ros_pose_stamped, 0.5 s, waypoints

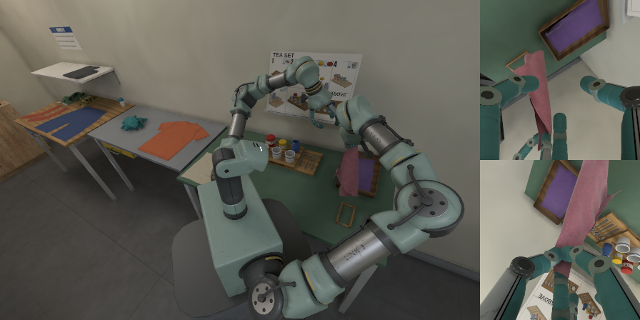R 518 127 378, 49 33 -80, -71 69 -15, 0, tips 0 -4 148, 6 4 148, -8 7 148. L 511 274 386, 41 -23 -88, 71 69 15, 55, tips 0 35 147, 31 -18 147, -31 -18 147. Base. Camera -11 -360 892, 15 74 -66, 95 -30 -13
right_pose: {position: {x: 0.5175, y: 0.1265, z: 0.3784}, orientation: {x: -0.388, y: 0.867, z: 0.053, w: 0.309}}
right_gripper: {position: 0.0000}
right_thumb: {thumb_x: 0.0000, thumb_y: -0.0038, thumb_z: 0.1480}
right_index: {index_x: 0.0063, index_y: 0.0043, index_z: 0.1481}
right_middle: {middle_x: -0.0082, middle_y: 0.0066, middle_z: 0.1481}
left_pose: {position: {x: 0.5110, y: 0.2744, z: 0.3858}, orientation: {x: 0.395, y: 0.886, z: -0.020, w: 0.240}}
left_gripper: {position: 0.0552}
left_thumb: {thumb_x: 0.0000, thumb_y: 0.0354, thumb_z: 0.1469}
left_index: {index_x: 0.0311, index_y: -0.0181, index_z: 0.1466}
left_middle: {middle_x: -0.0307, middle_y: -0.0178, middle_z: 0.1468}
base: {forward: 0.0000, left: 0.0000, turn_left: 0.000}

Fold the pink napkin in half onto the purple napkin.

right_pose: {position: {x: 0.5243, y: 0.1200, z: 0.3883}, orientation: {x: -0.264, y: 0.916, z: 0.108, w: 0.283}}
right_gripper: {position: 0.0064}
right_thumb: {thumb_x: 0.0000, thumb_y: 0.0108, thumb_z: 0.1395}
right_index: {index_x: -0.0106, index_y: -0.0064, index_z: 0.1367}
right_middle: {middle_x: 0.0088, middle_y: -0.0053, middle_z: 0.1365}
left_pose: {position: {x: 0.5037, y: 0.2766, z: 0.3707}, orientation: {x: 0.667, y: 0.685, z: 0.050, w: 0.290}}
left_gripper: {position: 0.0513}
left_thumb: {thumb_x: 0.0000, thumb_y: 0.0345, thumb_z: 0.1468}
left_index: {index_x: 0.0292, index_y: -0.0168, index_z: 0.1465}
left_middle: {middle_x: -0.0291, middle_y: -0.0163, middle_z: 0.1468}
base: {forward: 0.0001, left: 0.0000, turn_left: 0.000}
